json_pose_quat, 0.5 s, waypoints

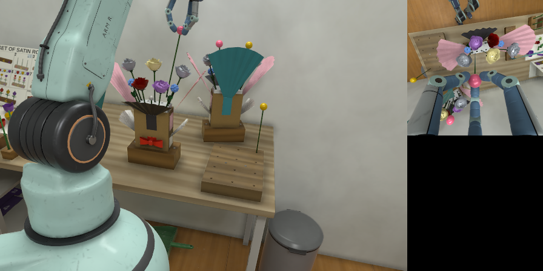R 404 -317 418, -1 20 -98, 93 36 6, 20, tips 0 -19 146, 16 9 146, -15 9 146. Base. Camera -524 -73 570, 83 -31 -47, -31 -95 7
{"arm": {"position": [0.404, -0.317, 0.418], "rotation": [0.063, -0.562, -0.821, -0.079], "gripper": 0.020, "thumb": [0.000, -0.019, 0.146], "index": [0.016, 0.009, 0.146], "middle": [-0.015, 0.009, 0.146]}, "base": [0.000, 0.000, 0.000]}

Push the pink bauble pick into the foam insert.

{"arm": {"position": [0.400, -0.317, 0.410], "rotation": [0.067, -0.564, -0.819, -0.079], "gripper": 0.006, "thumb": [0.000, -0.007, 0.140], "index": [0.001, 0.001, 0.137], "middle": [-0.001, 0.001, 0.137]}}
